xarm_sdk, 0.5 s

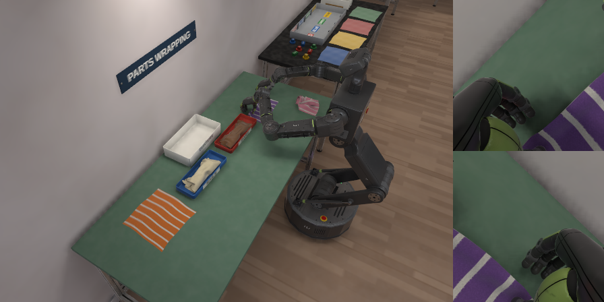R 604 -117 30, 1 0 -100, 99 12 1, 38, tips 15 20 124, 21 74 126, 4 73 125, -13 73 121, -27 75 109. L 603 72 29, 0 0 -100, -99 12 0, 38, tips 15 -20 124, 21 -73 125, 4 -72 125, -13 -73 121, -27 -75 109. Base. Camera -159 1555 1407, 37 -58 -73, -85 -53 -1
right.set_servo_cartesian([604.2, -117.1, 30.2, 179.6, 0.1, 96.6])
right.set_gripper_position(339)
right.move_thumb(15.1, 20.1, 124.4)
right.move_index(21.0, 73.6, 125.5)
right.move_middle(3.9, 73.4, 125.2)
right.move_ring(-12.5, 73.1, 121.3)
right.move_little(-27.5, 74.9, 109.0)
left.set_servo_cartesian([602.8, 72.2, 28.8, 179.7, 0.2, -96.8])
left.set_gripper_position(334)
left.move_thumb(15.0, -20.2, 124.3)
left.move_index(21.1, -73.2, 125.0)
left.move_middle(3.7, -72.5, 124.9)
left.move_ring(-12.8, -73.3, 121.3)
left.move_little(-27.2, -75.1, 109.2)
base.move(0.0, 0.0, 0.0)

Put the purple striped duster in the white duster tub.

right.set_servo_cartesian([616.0, -116.1, 38.2, 179.6, 0.1, 96.7])
right.set_gripper_position(335)
right.move_thumb(15.1, 20.3, 124.5)
right.move_index(21.1, 73.5, 125.6)
right.move_middle(3.8, 73.6, 125.2)
right.move_ring(-12.5, 73.4, 121.2)
right.move_little(-27.4, 75.2, 109.0)
left.set_servo_cartesian([615.1, 71.7, 37.1, 179.6, 0.2, -96.8])
left.move_thumb(15.3, -19.6, 123.5)
left.move_index(21.0, -73.1, 124.7)
left.move_middle(3.8, -73.1, 124.6)
left.move_ring(-12.8, -73.6, 121.3)
left.move_little(-27.1, -75.4, 109.1)
base.move(0.0, 0.1, 0.0)
